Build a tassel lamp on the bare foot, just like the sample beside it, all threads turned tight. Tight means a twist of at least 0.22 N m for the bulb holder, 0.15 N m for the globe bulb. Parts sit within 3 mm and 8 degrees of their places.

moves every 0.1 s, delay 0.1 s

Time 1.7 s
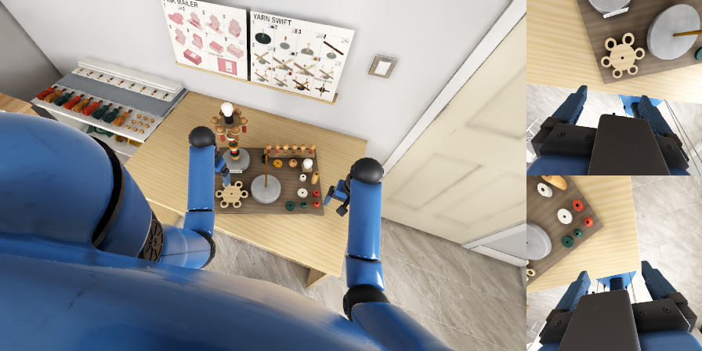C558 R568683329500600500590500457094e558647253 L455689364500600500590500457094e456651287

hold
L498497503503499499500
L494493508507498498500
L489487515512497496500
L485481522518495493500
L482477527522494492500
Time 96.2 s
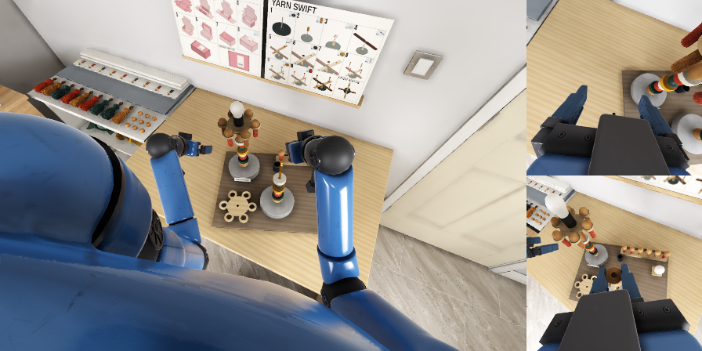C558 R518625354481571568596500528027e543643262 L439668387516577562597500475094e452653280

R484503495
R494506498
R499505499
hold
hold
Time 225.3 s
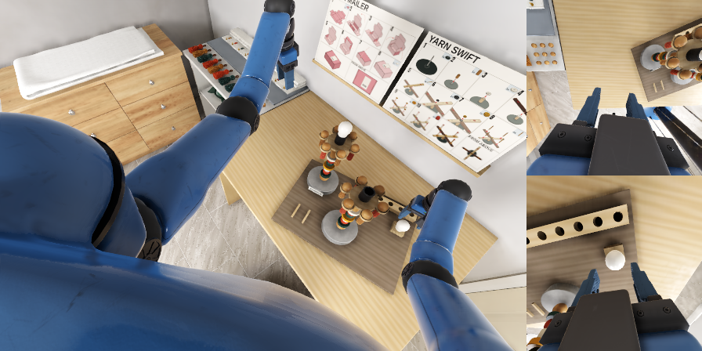C558 R639706325500600500581500441059e589634264 L521624422516598507539500408048e486594347

R500524499
R500527500500499500500
R500524500
R500518500
R500509500
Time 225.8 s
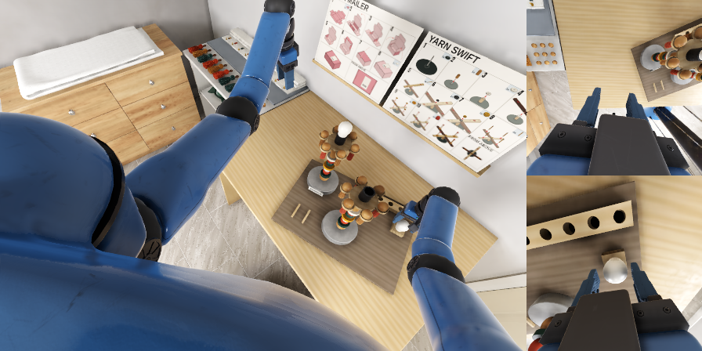C558 R638718325499600500581500442059e592630267 L521624422516599507539500408048e485594347

hold
hold
R500499499500500500495
hold
R500500500
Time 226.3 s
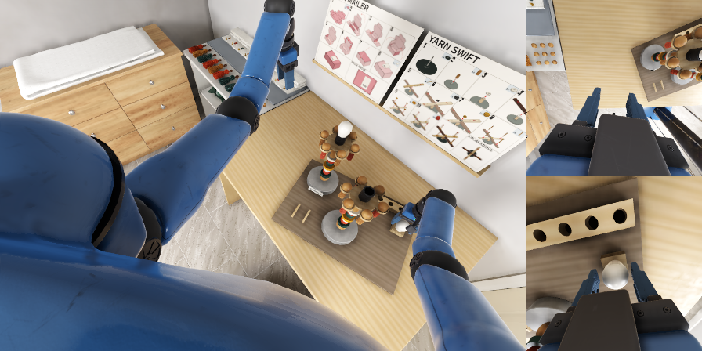C558 R639719325500600500581500442054e592630268 L521624422516599507539500408048e486594347

R500500500500500500495
hold
R500499500500500499495
hold
R500500500500500500495
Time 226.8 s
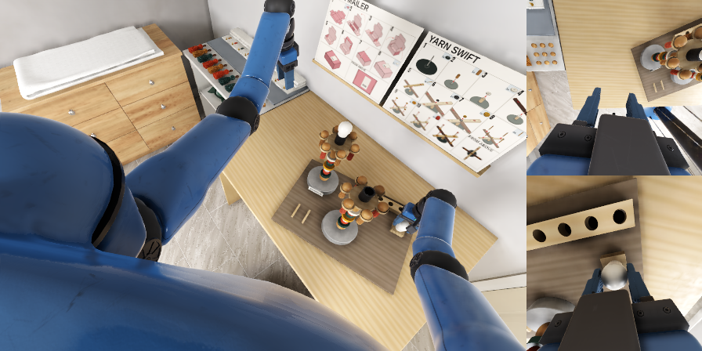C558 R639719325500600500581500442045e592630267 L521624422516599507539500408048e486594347

hold
hold
hold
hold
R500490500
R498479501500499500500
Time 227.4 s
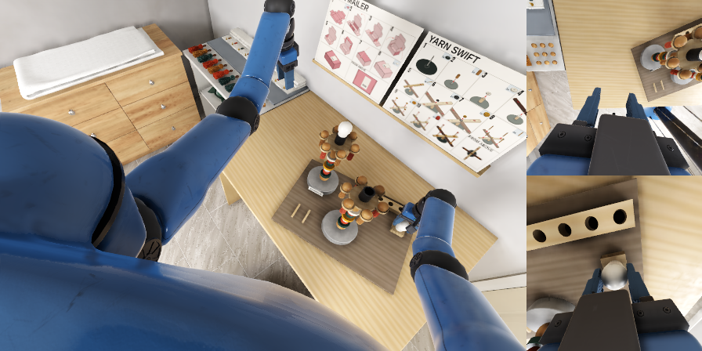C558 R639716325500600500581500442044e592630267 L521624421516599507539500408048e485594347

R491469506500492500500
R482464513500483500500
R474464519500476500500
R469467523500472500500
R469470524501470500500
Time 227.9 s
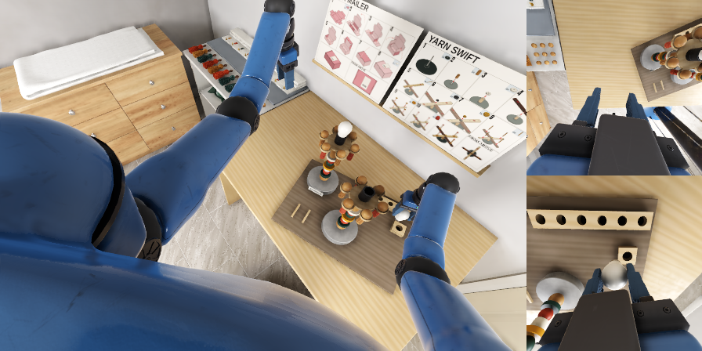C558 R628700333501600501596500472044e584635266 L521624422516599507539500408048e486594347

R471472523501472500500
R478478517500479500500
R485485511500486500500
R492492506500492501500
hold
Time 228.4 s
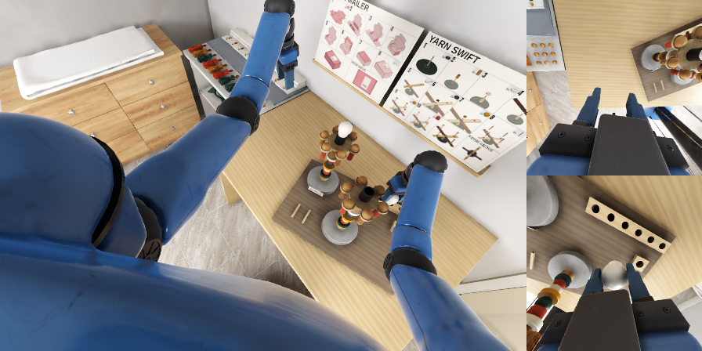C558 R618689342500600501600500507044e580634270 L521624422516599507539500408048e486594347

hold
hold
B499500499
B492498492
B479494479
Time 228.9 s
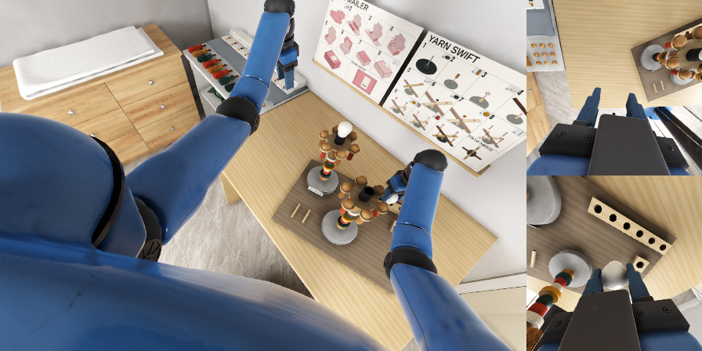C558 R618690341500600501600500508044e580633270 L521625421516599506539499408048e485594346

R500498497501500500500 B463491465
B452488455
B446487449
B445487448
B449489452
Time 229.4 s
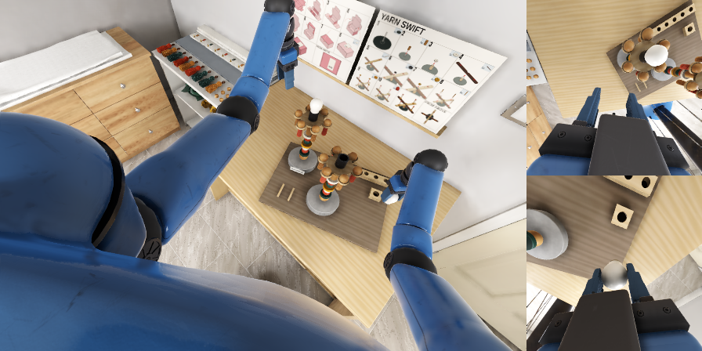C558 R617689343499600503600500508044e579634277 L520623422516599507539501408048e483594352

B459491461
B473494473
B489497487
hold
hold
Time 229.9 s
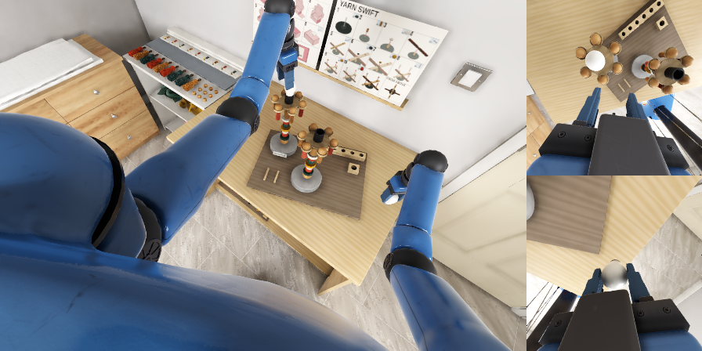C558 R618689342500600502600500508044e581634270 L521624422516598507539500408048e486594347

hold
hold
hold
hold
hold
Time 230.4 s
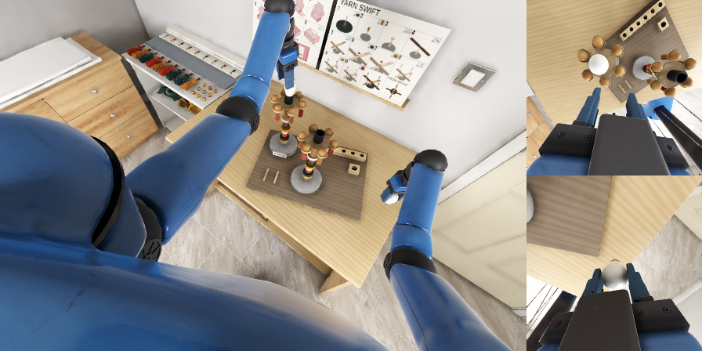C558 R618689342500600502600500508044e580634271 L521624422516598507539500408048e486594348

hold
hold
R495495505500494500500
R488487509500487500500
R480478513500479500500
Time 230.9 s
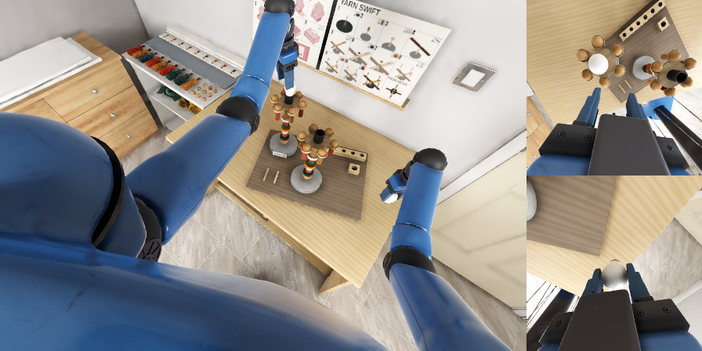C558 R614686344499600502598500521044e579633271 L521624421516599507539500408048e485594347

R475472518500473500500
R472469521500470500500
R472469522500469500500
R472470522500469500500
R472470522500469500500
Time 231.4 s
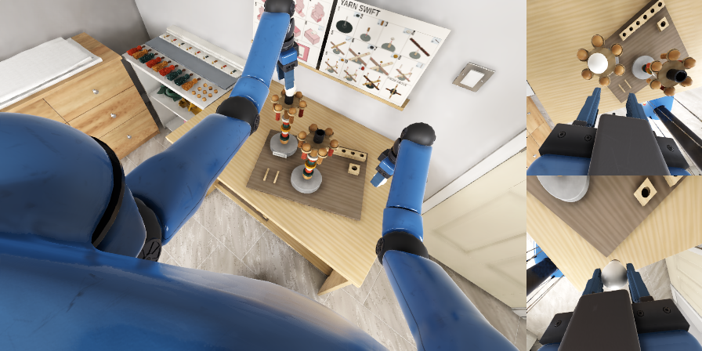C558 R599669356499600501570500571044e575627280 L521624421516599507539500408048e486594347

R472469521500469499500
R471468521500469499500
R471469521500469500500
R471469521500469500500
R472469521500469500500
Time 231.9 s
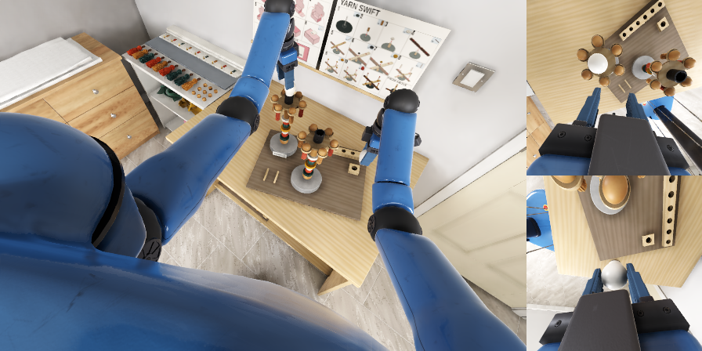C558 R584652368500600501518499598044e569617291 L521624422516599507539500408048e486594347

R472469522500469500500
R472469522500469500500
R472469521500469500500
R471471520500469500500
R470475520500469500500
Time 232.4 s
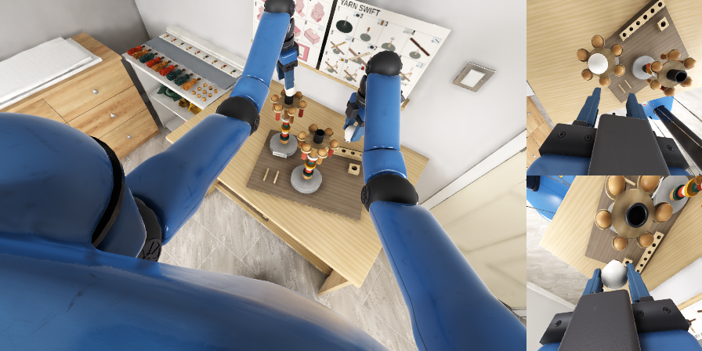C558 R568636380500600500460500592044e562600302 L521624422516599507539500408048e486594347

R467484517500469500500
R465494513501471500500
R466502508501479500500
R470505504500489500500
R481507501500495500500
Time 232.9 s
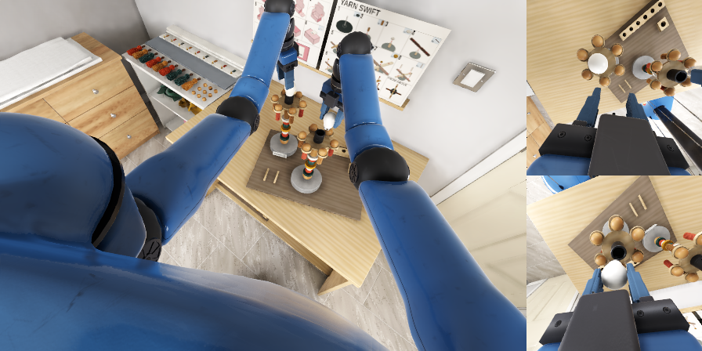C558 R552635385500600499429500570044e553590307 L521624421516599507539500408048e486594347

R493508500
R499505500
hold
hold
R500500499
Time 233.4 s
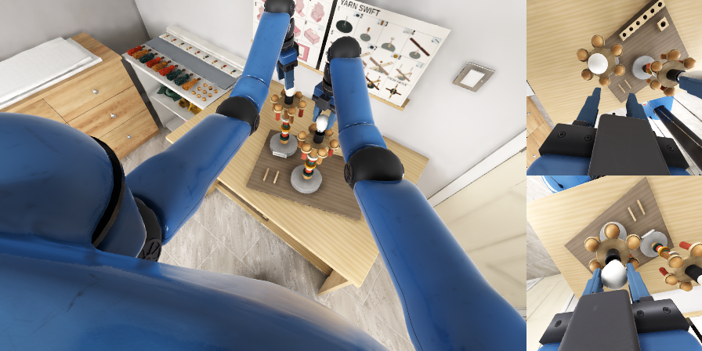C558 R550637386500600500428500569044e552590307 L521624421516599507539500408048e485594347

hold
hold
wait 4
R500499499
hold
hold
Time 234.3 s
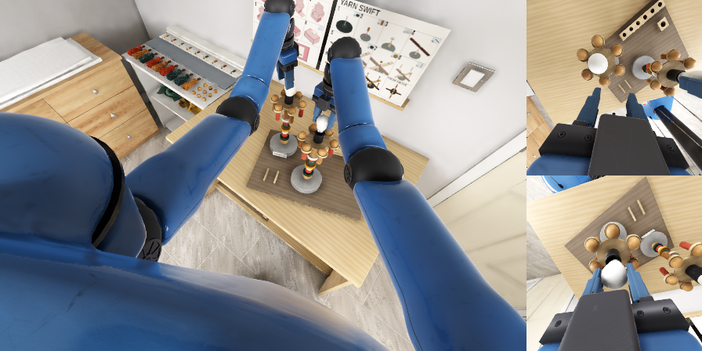C558 R550637385500600500428500569044e552591306 L521624422516599507539500408048e486594347

hold
R500501499
R500502498
R500504497
R500504498
R500505499
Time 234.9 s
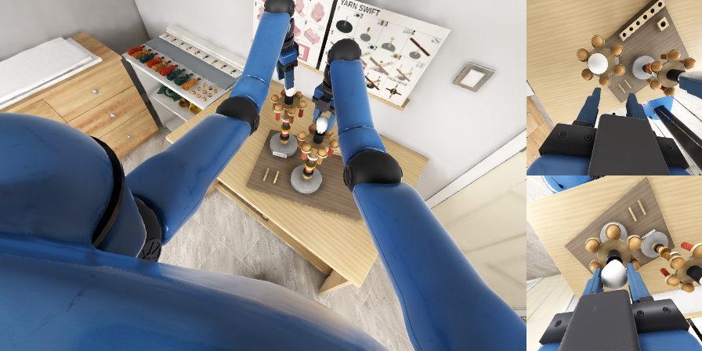C558 R550639385500600500428500569044e552593306 L521624422516599507539500408048e486594347

R500505499
R500505499
hold
hold
hold
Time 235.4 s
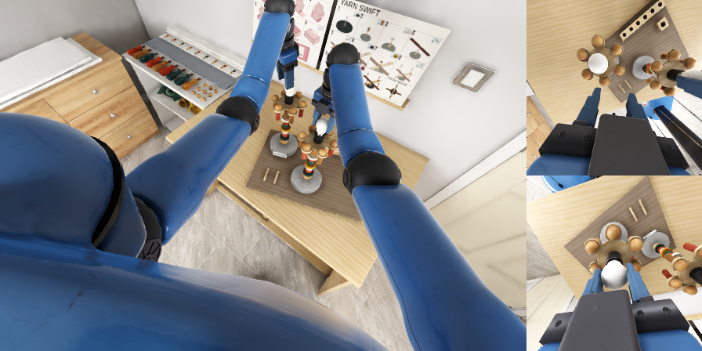C558 R551640385500600500428501569044e552593306 L521624421516598507539500408048e486594347

R500501499500524500500
R500502499500549500500
R500503499500557500500
R500503499500557500500
R500503499500558500500
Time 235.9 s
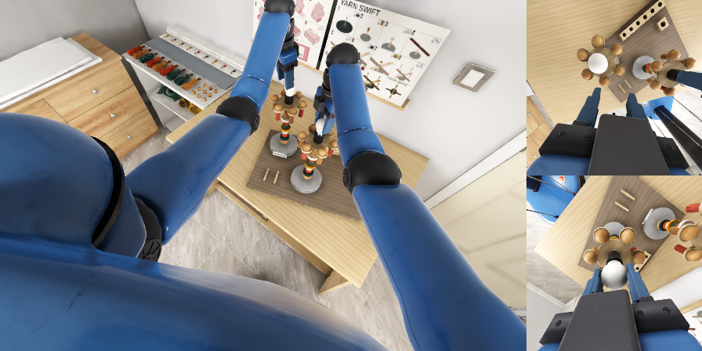C558 R550641385500600500498500600044e552593306 L521624422516598507539500408048e486594347

R500503499500558500500
R501503499500558500500
R501503499500558500500
R501503499500559500500
R501503499500558500500
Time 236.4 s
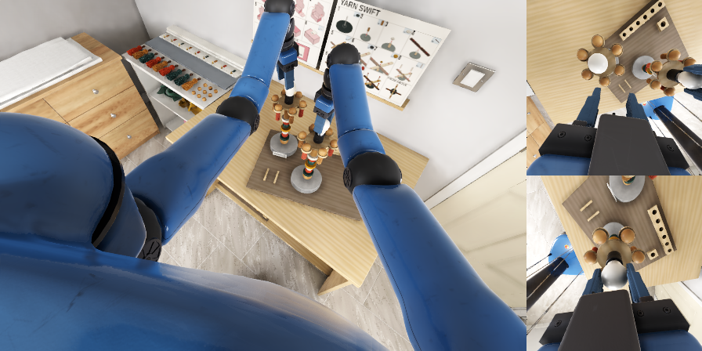C558 R551641385499600500588501548044e552593306 L521624422516598507539500408048e486594347

R501503499500558500500
R501503499499558500500
R501503499499558500500
R501503499499558499500
R501503499499558499500
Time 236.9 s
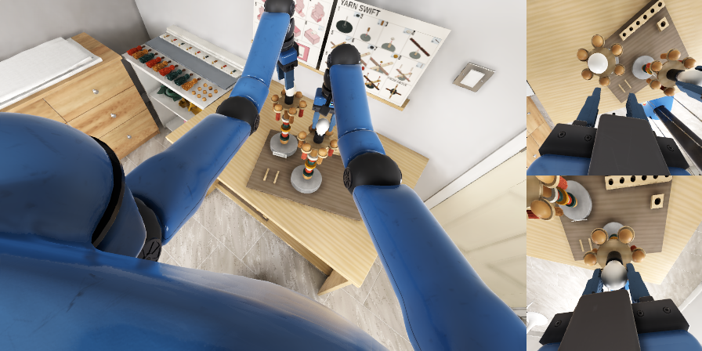C558 R551641385500600500584500445044e552593306 L521624422516598507539500408048e486594347

R501503498500558500500
R501503498500558500500
R501503499499558500500
R501503499499558500500
R501503498499558500500
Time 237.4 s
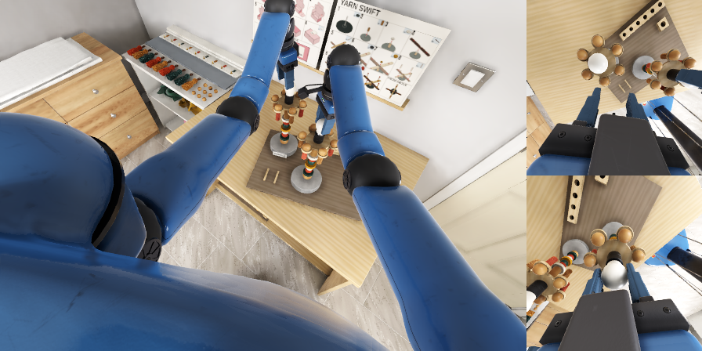C558 R551641385500600500490500400044e552594306 L521624422516598507539500408048e486594347

R501503498499558500500
R501503498499558500500
R500502498499558500500
R500501498499554500500
R500501498499534500500
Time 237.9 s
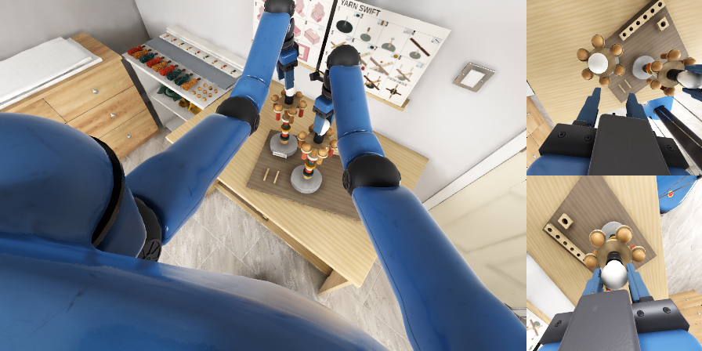C558 R551641385500600500408500460044e552594305 L521624421516598507539500408048e486594347

R500501498499513500500
hold
hold
R500499499500500500500
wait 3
R500499499500500500510
hold
hold
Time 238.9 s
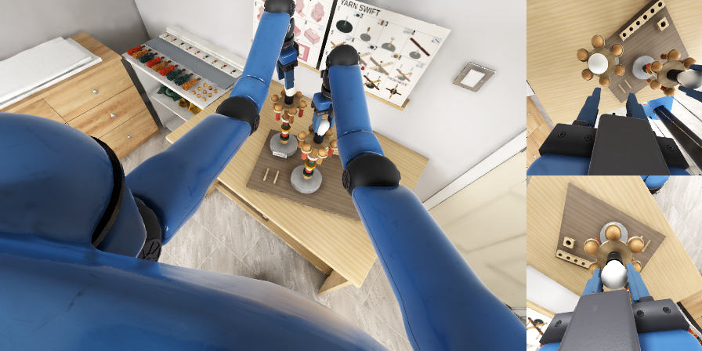C558 R550641385500600500404500471044e552594305 L521624421516599507539500408048e486594347

hold
hold
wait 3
R500500499500498500500
R500501499500480501500
R500501499500457501500
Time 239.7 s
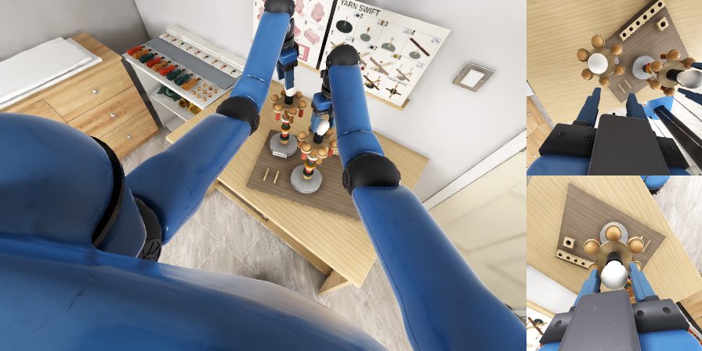C558 R550641384500600500409500459054e552594305 L521624422516598507539500408048e486594347

R500500500500445500500
R500500500500442500500
R500500500500442500500
R500500499500442500500
R500499499500442500500
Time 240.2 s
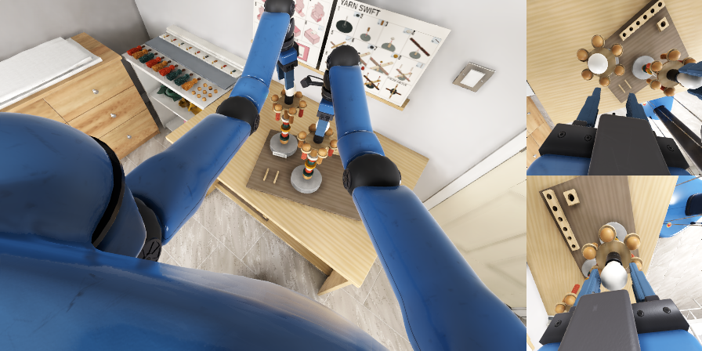C558 R551642384500600500492500400054e552594305 L521624422516599507539500408048e486594347

R500499500500441500500
R500500500500441500500
R500500499500442500500
R500500499500442500500
R500499500500442500500
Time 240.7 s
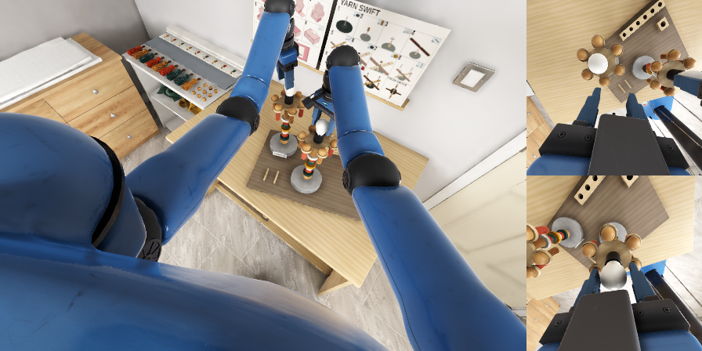C558 R551642384500600500585500448054e552594305 L521624422516599507539500408048e486594347

R500499500500442501500
R500499500500441501500
R500500499500441500500
R500500499500442500500
R500500499500442500500
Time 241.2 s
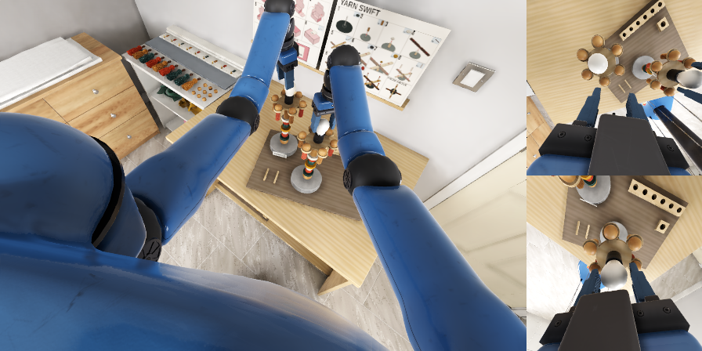C558 R551642384500600499585501553054e552594305 L521624422516599507539500408048e486594347

R500499500501442500500
R499499500501442500500
R499500500500442500500
R500500500500442500500
R500499499500442500500
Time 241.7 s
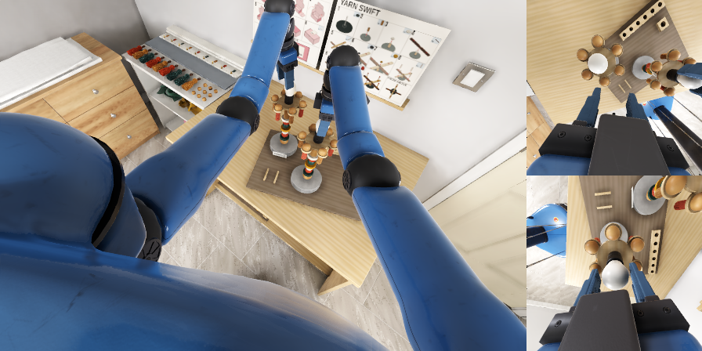C558 R550642385500600500503500600054e552594305 L521624422516599507539500408048e486594347

R500499499500441500500
R500500500500441500500
R500500500500442500500
R500499500501443500495
R500499499501461500500
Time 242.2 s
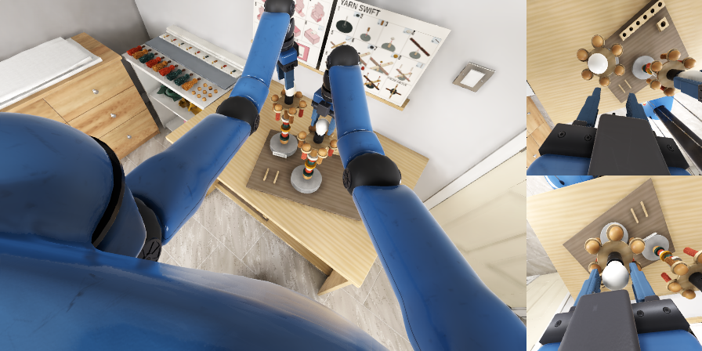C558 R551641385500600500408500538054e552594305 L521624422516599507539500408048e486594347

R500500499500485500500
hold
R500499500500500500495
hold
R501500500500500500495
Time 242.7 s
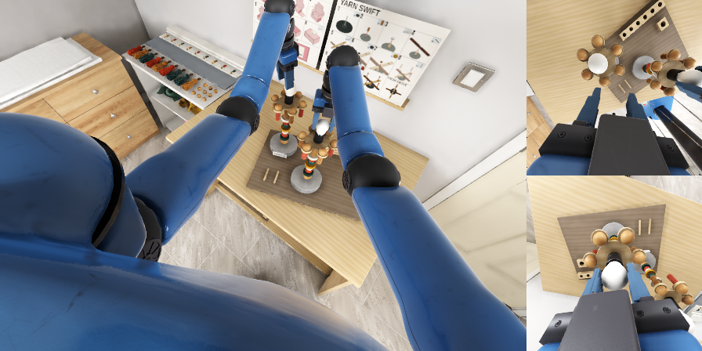C558 R550642384500600500403500525045e552594305 L521624421516598507539500408048e486594347

hold
R501500499500502500495
R501500500500520500500
R500501500500543500500
R501502499500556500500
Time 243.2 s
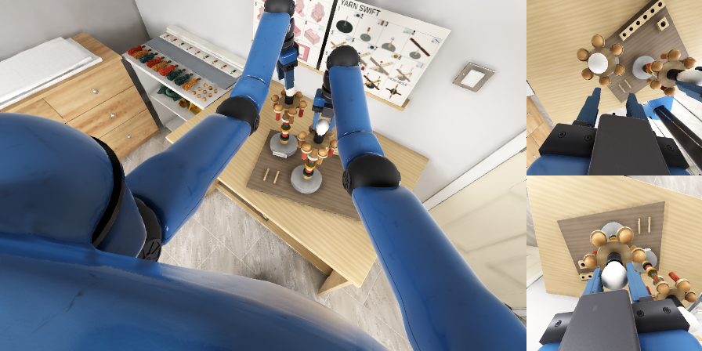C558 R551642384500600500411500545044e552594305 L521624422516598507539500408048e486594347

R501503499500559500500
R501503499500559500500
R501503499499559500500
R501503499499559500500
R502503499500558500500
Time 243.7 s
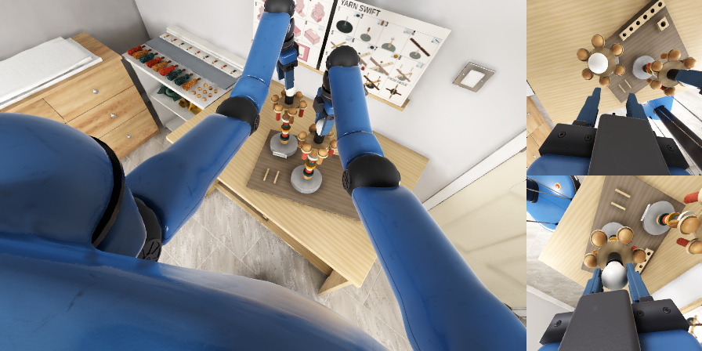C558 R550642385500600500499500600044e552594305 L521624422516598507539500408048e486594347

R502503498500558500500
R502503498499559500500
R501503498499559500500
R501503498499559500500
R501503498499559500500
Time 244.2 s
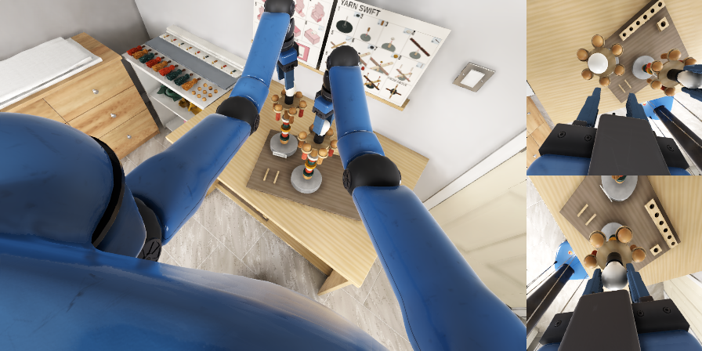C558 R551642385500600500593500537044e552594305 L521624421516598507539500408048e486594347

R501503498499559500500
R500503498499559500500
R500503497499559500500
R500503497500558500500
R500503497500558500500
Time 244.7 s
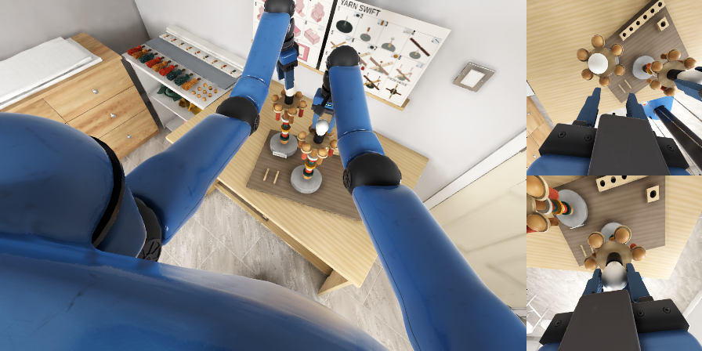C558 R551642385500600501575500433044e552594305 L521624421516599507539500408048e486594347

R500503498499559500500
R499503498499559500500
R499503498499558500500
R499503498500558501500
R499503498500559500500
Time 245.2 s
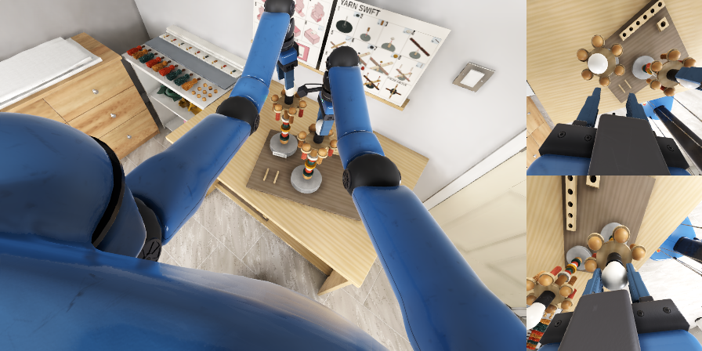C558 R551642385500600500485500401044e552594305 L521624422516599507539500408048e486594347

R499503498499559500500
R499502499499558500500
R499500499500557500500
R500500499500539500500
R500500499500516500500
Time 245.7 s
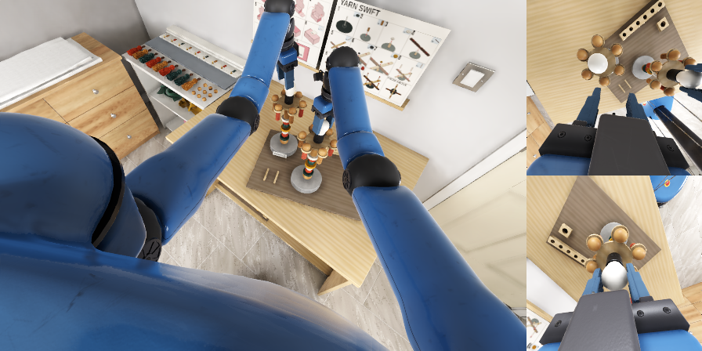C558 R551642385500600500407500464044e552594305 L521624422516598507539500408048e486594347

hold
hold
R500500500500499500510
hold
hold
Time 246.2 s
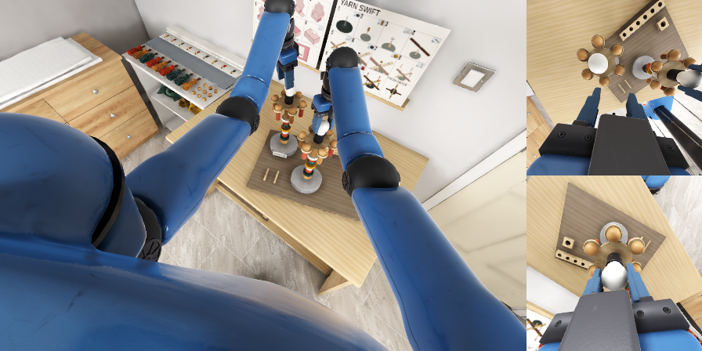C558 R551642385500600500405500470044e552594305 L521624422516598507539500408048e486594347

hold
R500499499500499500500
R500499499500481500500
R500500500500457500500
R499500500500444500500
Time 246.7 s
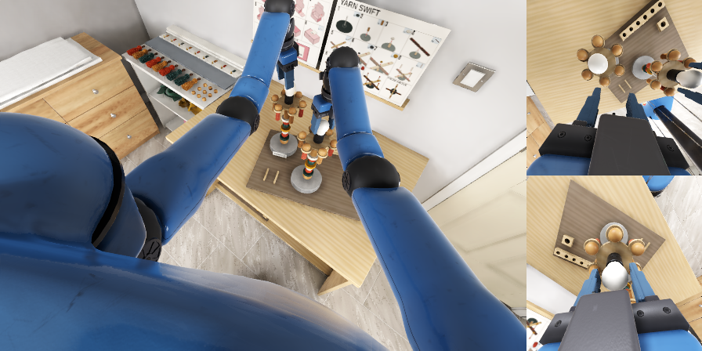C558 R551642384500600500418500442054e552594305 L521624422516599507539500408048e486594347

R499499499500442500500
R500499499500442500500
R500500500500442500500
R500500500500442500500
R500499500500442500500
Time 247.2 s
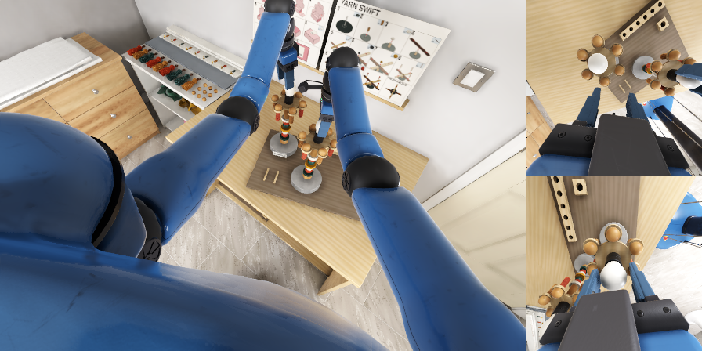C558 R550642384500600500514500401054e552595305 L521624422516599507539500408048e486594347

R500499499500441500500
R500499499500441500500
R500500500499442500500
R500500500500442500500
R500500500500442500500
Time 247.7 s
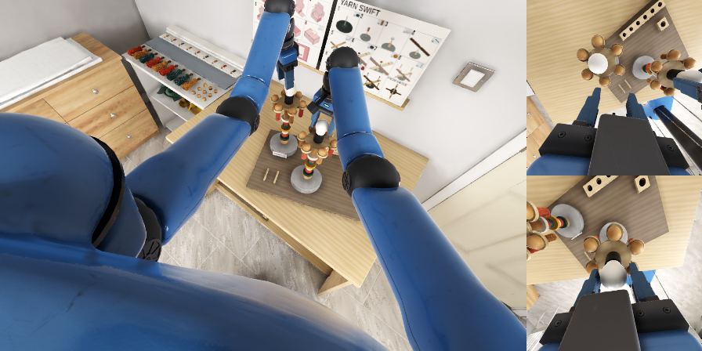C558 R551642385500600500595500468054e552594305 L521624422516599507539500408048e486594347

R500500499500442500500
R500499499500441500500
R500499499500441500500
R500499500500442500500
R500500500500442500500
